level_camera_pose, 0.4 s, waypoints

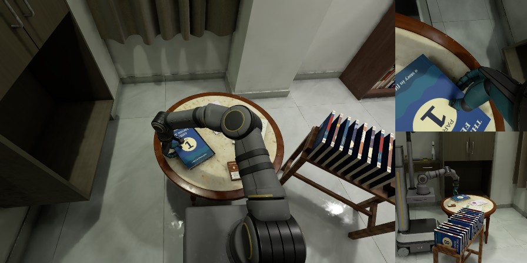R -93 741 443, 52 79 33, -66 62 -43, 29, tips 13 17 104, 20 59 105, 5 58 105. Base. Camera 1234, 0 80 60, 100 0 0
R477685361552579533434562457029t500500500i500500500m500500500 B500500500

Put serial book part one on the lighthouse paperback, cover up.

R472682360548579539440562449026t500504500i500499500m500503500
